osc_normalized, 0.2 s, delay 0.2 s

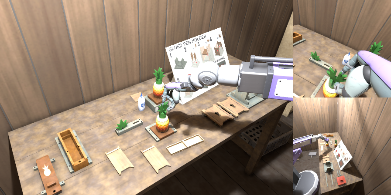R 464 533 151, -10 34 -93, 95 32 1, 6, tips 15 30 122, 15 66 123, 6 37 86, -8 31 78, -18 33 70. Base. Camera -199 818 756, 75 -23 -62, -29 -96 -1

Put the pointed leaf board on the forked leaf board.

[0.060, 0.068, 0.153, -0.018, -0.010, 0.000, 0.86, 0.000, 0.000, 0.000, 0.000, 0.000, 0.000, 0.000, 0.000, 0.000, 0.000, 0.000, 0.000, 0.000, 0.000, 0.000, 0.000, 0.000, 0.000]
